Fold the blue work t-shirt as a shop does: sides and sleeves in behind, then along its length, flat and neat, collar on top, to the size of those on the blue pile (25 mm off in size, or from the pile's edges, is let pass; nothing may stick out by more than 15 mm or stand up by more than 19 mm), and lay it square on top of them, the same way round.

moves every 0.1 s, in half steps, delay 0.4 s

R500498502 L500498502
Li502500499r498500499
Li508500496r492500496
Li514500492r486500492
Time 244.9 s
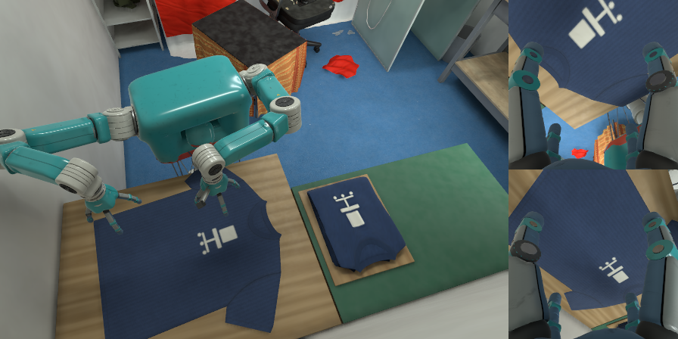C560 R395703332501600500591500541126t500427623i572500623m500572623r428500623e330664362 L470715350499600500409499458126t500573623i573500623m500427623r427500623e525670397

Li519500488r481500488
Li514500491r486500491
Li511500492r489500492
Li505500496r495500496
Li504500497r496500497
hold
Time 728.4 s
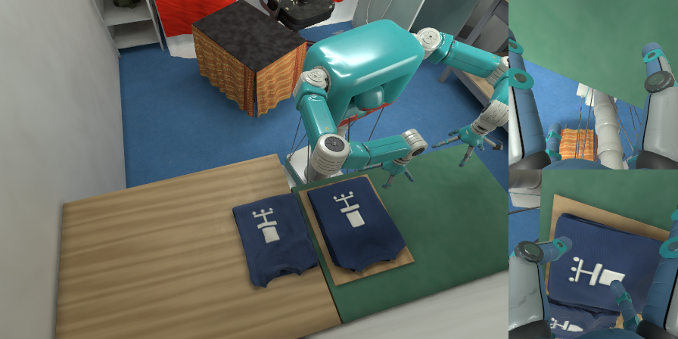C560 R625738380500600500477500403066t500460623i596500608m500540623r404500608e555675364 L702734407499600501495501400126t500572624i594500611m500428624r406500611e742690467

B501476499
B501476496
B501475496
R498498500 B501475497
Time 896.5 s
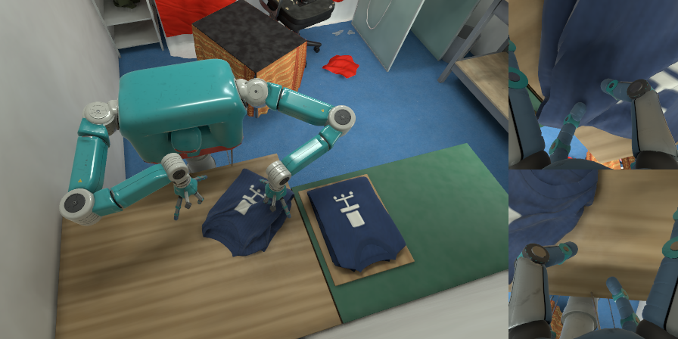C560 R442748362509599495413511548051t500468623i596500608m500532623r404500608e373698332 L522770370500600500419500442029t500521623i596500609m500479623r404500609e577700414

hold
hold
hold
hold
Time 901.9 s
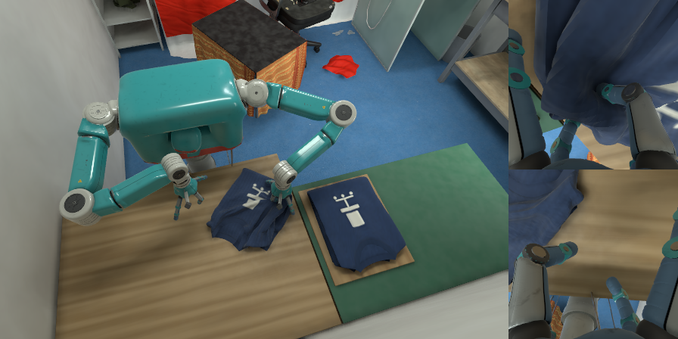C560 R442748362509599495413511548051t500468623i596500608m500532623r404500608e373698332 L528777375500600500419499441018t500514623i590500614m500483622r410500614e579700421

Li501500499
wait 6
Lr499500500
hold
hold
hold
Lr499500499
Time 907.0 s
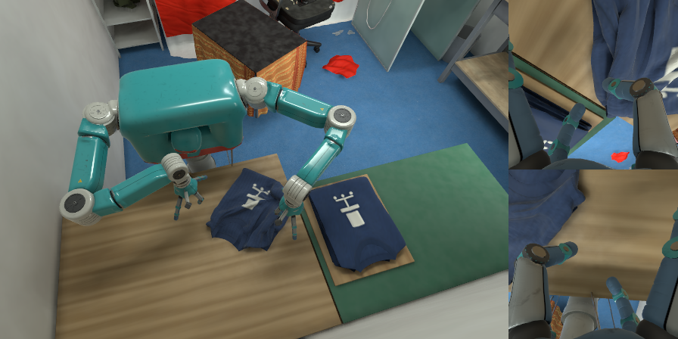C560 R442748362509599495413511548051t500468623i596500608m500532623r404500608e373698332 L533751346497600502401498485032t500523623i596500609m500477623r404500608e574692407

L499490466500526502500e482494472
L500492472500524502500
L497492478498522502500
L496496484500518502500
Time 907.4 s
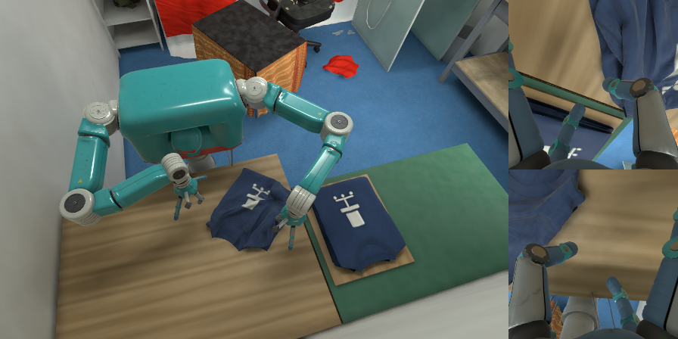C560 R442748362509599495413511548051t500468623i596500608m500532623r404500608e373698332 L533749337495600503400495507032t500523623i596500609m500477623r404500608e570693400

L496496488500514502500
L499496492500508502500
L499496496498504500500
L498496500498502500500
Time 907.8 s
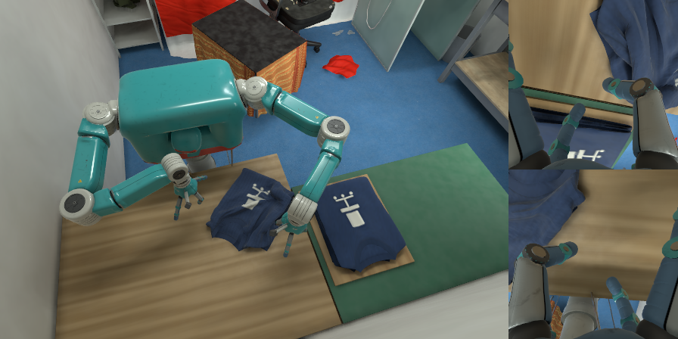C560 R442748362509599495413511548051t500468623i596500608m500532623r404500608e373698332 L533748330494600505404493526032t500523623i596500609m500477623r404500608e566692394

hold
L500498502
hold
hold
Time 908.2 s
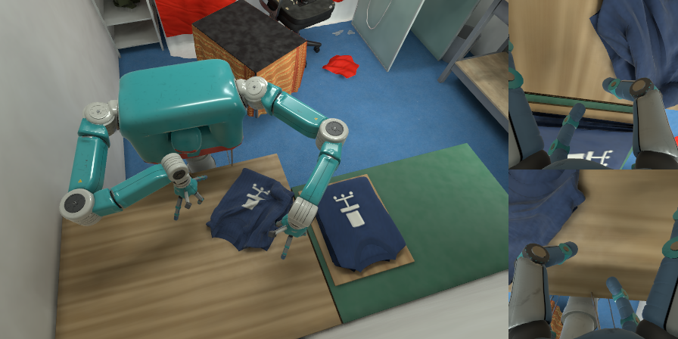C560 R442748362509599495413511548051t500468623i596500608m500532623r404500608e373698332 L533748329493600504405492530032t500523623i596500609m500477623r404500608e565693393

hold
Lt500504502i499500502m500496502r502500502
Lt500518504i492500506m500482504r508500506
Lt500531504i484500512m500465504r516500512
Lt500542499i479500513m500457499r520500513
Li485500508m500466496r517500510
Lt500519495i492500503r511500505
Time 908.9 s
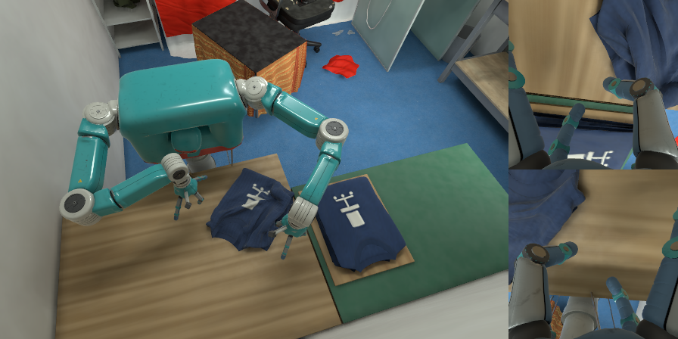C560 R442748362509599495413511548051t500468623i596500608m500532623r404500608e373698332 L533748329493600504405492530037t500526624i596500609m500475624r404500609e565693393

Li498500500m500492497
Li502500498
Lt500499500i502500497m500500499r502500500
L497496505t500494500i499500497m500504500r505500500
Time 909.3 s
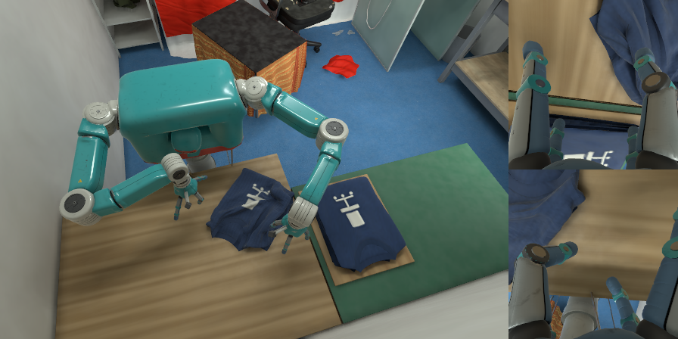C560 R442748362509599495413511548051t500468623i596500608m500532623r404500608e373698332 L533748329493600504405492530122t500568625i572500625m500432625r424500622e565693393

L493498507500502500500r505500500
L488498512500502498500m500504500r504500500
L483500519500502498500t500500501i501500499m500501500
L474500528498504498500t500491502i487500503m500514503r514500503
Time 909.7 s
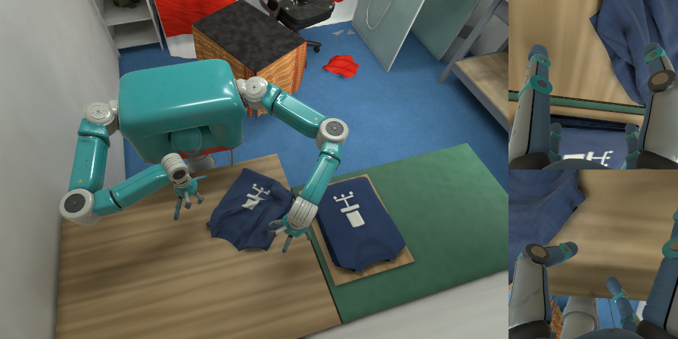C560 R442748362509599495413511548051t500468623i596500608m500532623r404500608e373698332 L533748329493600504405492530126t500571623i569500626m500429623r429500623e565693393

L467504535498506498500t500499500i498500500m500502500r502500500
L463506538497506496500t500491501i485500502m500514502r514500502
L462508540497506496500t500504498i505500498m500495498r494500498
L458510541498506498500t500504499m500494498
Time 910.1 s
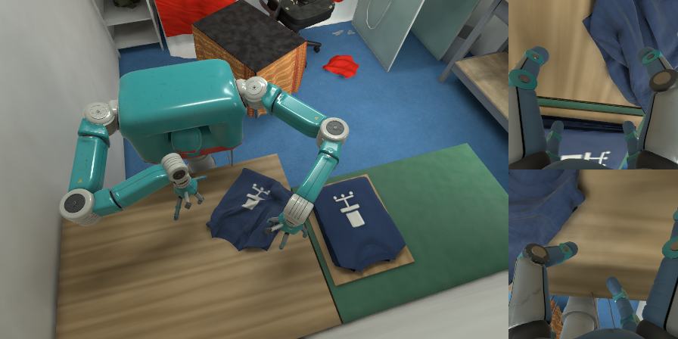C560 R442748362509599495413511548051t500468623i596500608m500532623r404500608e373698332 L529749332494600504405493532120t500567624i567500623m500433624r434500624e566693394

L458512541497506496500
L460514540499506496500
L460516540499506496500
L460516540498506498500
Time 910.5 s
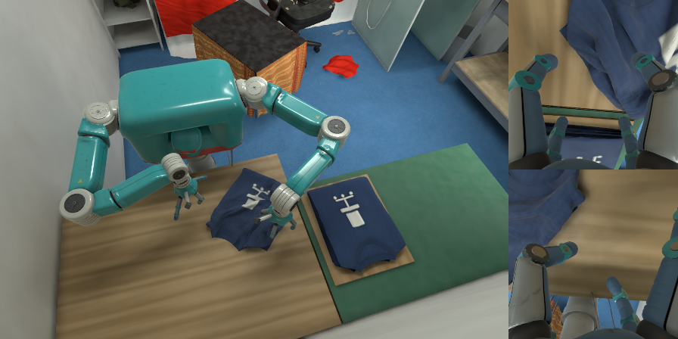C560 R442748362509599495413511548051t500468623i596500608m500532623r404500608e373698332 L521751340497600502407496536108t500562624i560500625m500440625r441500625e567693396

L460516540498508498500
L458520543500508500500
L454522545500506500500
L458526541500506500500
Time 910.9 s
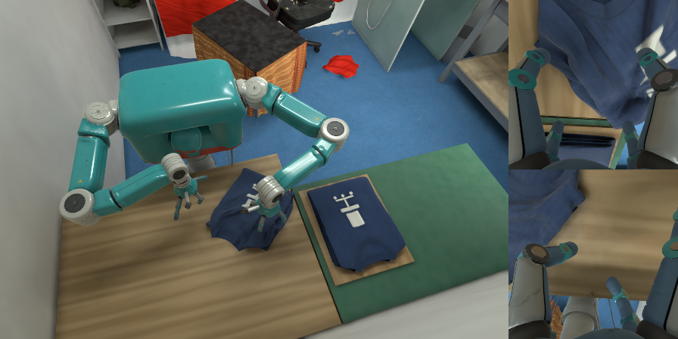C560 R442748362509599495413511548051t500468623i596500608m500532623r404500608e373698332 L512754348500600501409500541118t500566623i566500623m500434623r435500623e567695395

L463528536500508500500
L476532526
L488534512500504502500
L497534505
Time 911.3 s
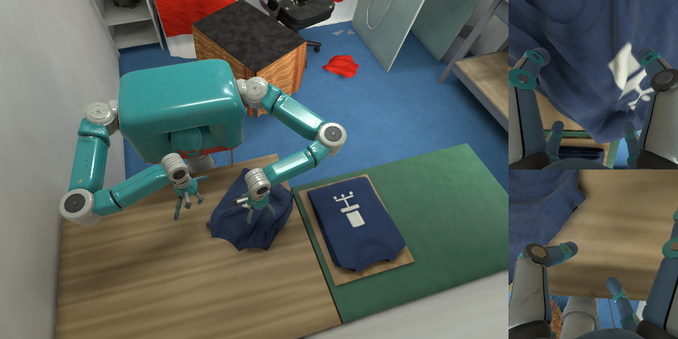C560 R442748362509599495413511548051t500468623i596500608m500532623r404500608e373698332 L503760357501600500411500545118t500566623i566500623m500434623r434500623e565698394

L498530502
L498522502
L500514502
hold
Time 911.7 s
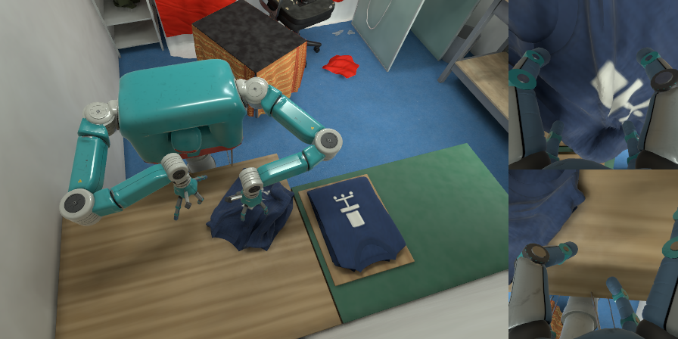C560 R442748362509599495413511548051t500468623i596500608m500532623r404500608e373698332 L498767361500600500413500549118t500566623i566500623m500434623r434500623e563704392

L500500500
hold
hold
hold
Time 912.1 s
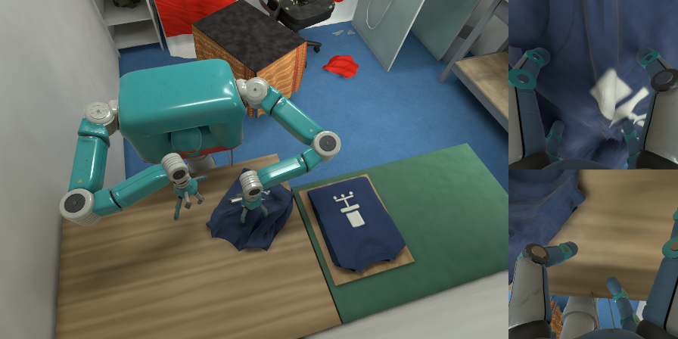C560 R442748362509599495413511548051t500468623i596500608m500532623r404500608e373698332 L498772362500600500413500549118t500566623i566500623m500434623r434500623e563707392

L500500502
L500504502
L500506502
L500506500
L498506500
L498508502
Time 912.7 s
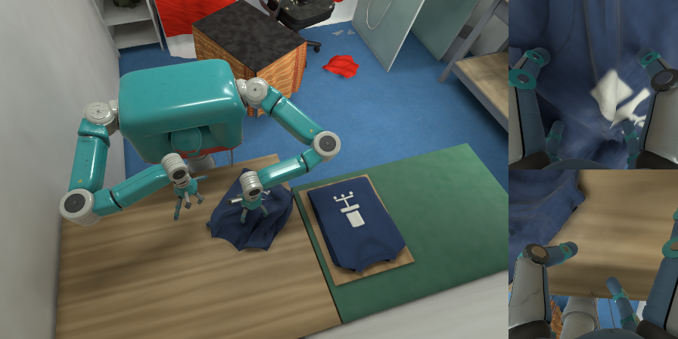C560 R442748362509599495413511548051t500468623i596500608m500532623r404500608e373698332 L498773362500600500413500549118t500566623i566500623m500434623r434500623e562708392

L500506502
L500504502
L498504502
L498504500
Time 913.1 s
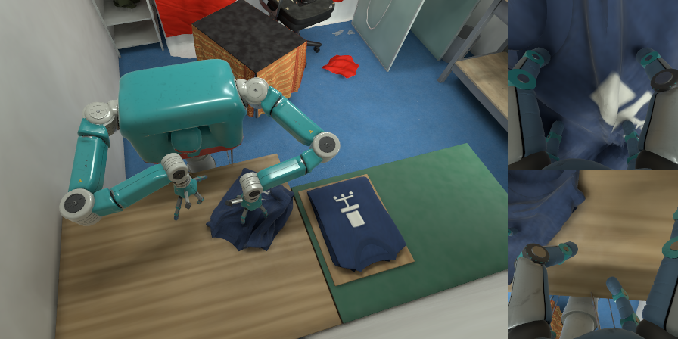C560 R442748362509599495413511548051t500468623i596500608m500532623r404500608e373698332 L498775361500600500413500549118t500566623i566500623m500434623r434500623e562709392

L500504500
L500504502
L500504502
hold
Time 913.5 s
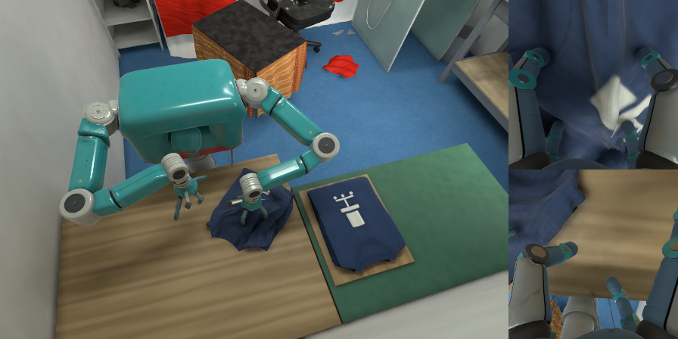C560 R442748362509599495413511548051t500468623i596500608m500532623r404500608e373698332 L498777362500600500413500549118t500566623i566500623m500434623r434500623e562710393

hold
hold
hold
hold
